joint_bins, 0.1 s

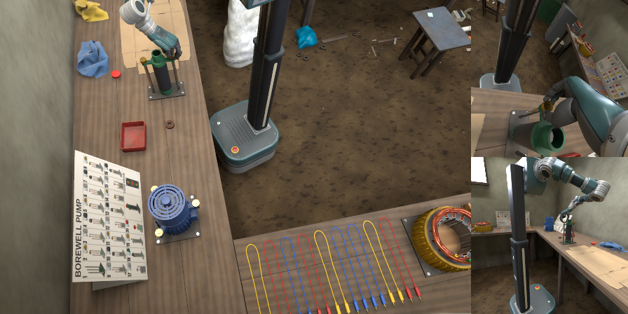R joints 56 44 -78 108 100 -77 -79, 354 -53 1031, -1 0 -100, -72 69 1, 16, tips 15 31 124, 24 61 125, 6 63 125, -10 43 56, -22 42 51. Torso joints 895. Base. Camera 603 885 2036, -23 -37 -90, -88 48 3

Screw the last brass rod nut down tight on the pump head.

122 139 132 139 120 148 158 3 128 128 129 128 128 128 128 128 128 128 128 128 128 128 128 128 128 128 128
